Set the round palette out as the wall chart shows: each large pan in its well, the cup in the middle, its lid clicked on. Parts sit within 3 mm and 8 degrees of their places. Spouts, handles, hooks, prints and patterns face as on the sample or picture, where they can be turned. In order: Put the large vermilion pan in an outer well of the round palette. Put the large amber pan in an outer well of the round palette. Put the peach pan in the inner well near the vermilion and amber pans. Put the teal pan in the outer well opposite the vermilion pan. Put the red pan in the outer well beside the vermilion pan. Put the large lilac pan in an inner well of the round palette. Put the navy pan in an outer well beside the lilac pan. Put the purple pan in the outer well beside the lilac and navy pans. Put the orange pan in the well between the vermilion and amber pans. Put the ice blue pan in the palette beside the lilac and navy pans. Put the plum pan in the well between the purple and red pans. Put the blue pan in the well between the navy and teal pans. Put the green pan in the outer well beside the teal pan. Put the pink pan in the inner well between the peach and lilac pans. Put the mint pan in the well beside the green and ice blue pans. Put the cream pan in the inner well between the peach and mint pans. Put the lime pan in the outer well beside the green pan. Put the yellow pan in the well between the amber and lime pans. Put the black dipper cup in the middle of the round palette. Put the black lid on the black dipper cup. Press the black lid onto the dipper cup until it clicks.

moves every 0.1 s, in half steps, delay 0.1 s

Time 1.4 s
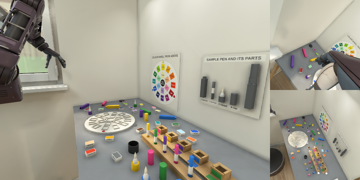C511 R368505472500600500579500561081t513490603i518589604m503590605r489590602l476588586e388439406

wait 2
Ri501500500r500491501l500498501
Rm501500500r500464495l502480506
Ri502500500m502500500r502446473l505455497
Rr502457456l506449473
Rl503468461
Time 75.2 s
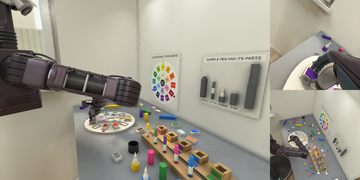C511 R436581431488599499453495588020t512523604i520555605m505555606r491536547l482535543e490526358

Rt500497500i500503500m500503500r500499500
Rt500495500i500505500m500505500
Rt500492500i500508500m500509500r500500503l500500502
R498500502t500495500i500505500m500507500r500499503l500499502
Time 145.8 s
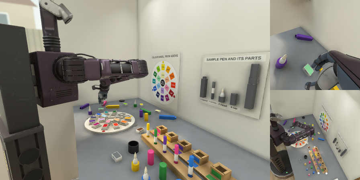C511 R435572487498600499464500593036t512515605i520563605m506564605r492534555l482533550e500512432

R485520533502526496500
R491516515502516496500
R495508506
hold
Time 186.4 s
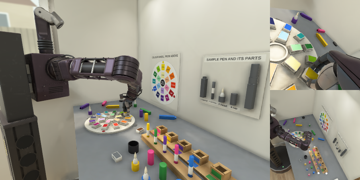C511 R484579454499600500457499590019t513522604i520554606m506554605r492536547l482535543e490508374

R498512500
R498510500
R498508502
R498506502t501512497i499494498m499494498
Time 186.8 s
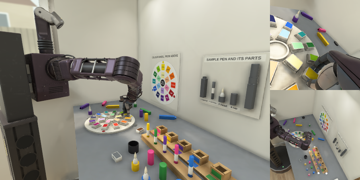C511 R484581454499600500457499590019t513522604i520554606m506554605r492536547l482535543e490508375

Rt500504499i500498499m500498499
R498502500t500499500i500501500m500501500
Rt500497500i500503500m500503500
Rt500495500i500505500m500505500
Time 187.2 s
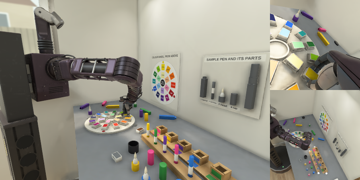C511 R484582454499600500457499590022t513520604i520555606m505555605r492536547l482535543e490509375

Rt500492500i500509500m500511500r500500501l500499503
Rt500496500m500508500r500499505
Ri500504500m500504500r500500504l501498505
Rr500499502l500500503
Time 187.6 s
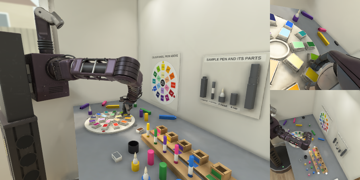C511 R484582454499600500457499590037t512514604i520564606m505564605r492535551l482534546e490509375

R498492500t500490500i500510500m500510500r500498503l500500502
R498478498t500490500m500510500r500498503l500500501
R502462480l500500501
R507452448l500500501
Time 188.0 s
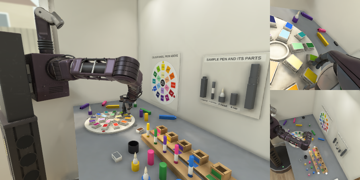C511 R484578452499600500457499590055t512506604i520573606m505573605r492533554l482533548e489508372

R510456417r500501501l501499502
R512470395
R515484385
R517492383
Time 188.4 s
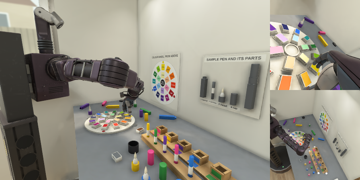C511 R486572434499600501457499590057t512505604i520574606m505574605r492534555l482532550e477511354

R517498381
R515500383
R515500383
R517502381
